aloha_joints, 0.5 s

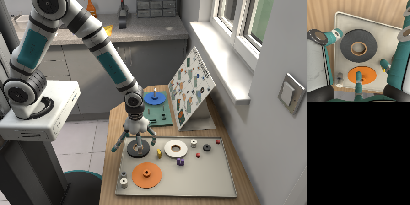R joints -3 26 128 0 26 42, 458 20 56, -1 0 -100, 78 -63 0, 115, tips 0 -65 146, 113 -37 129, 39 53 146, -39 53 146, -108 -35 133. Torso joints 651. Base. Camera 590 -693 820, -6 79 -60, 100 6 -2
[-0.048, 0.458, 2.241, 0.000, 0.447, 0.730, 0.73, 0.000, -0.065, 0.146, 0.113, -0.037, 0.129, 0.039, 0.053, 0.146, -0.039, 0.053, 0.146, -0.108, -0.035, 0.133, 0.651, 0.000, 0.000, 0.000]

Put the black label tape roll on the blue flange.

[-0.049, 0.553, 2.229, 0.000, 0.363, 0.731, 0.73, 0.000, -0.066, 0.146, 0.112, -0.037, 0.129, 0.039, 0.053, 0.146, -0.039, 0.053, 0.146, -0.113, -0.036, 0.129, 0.651, 0.000, 0.000, 0.000]
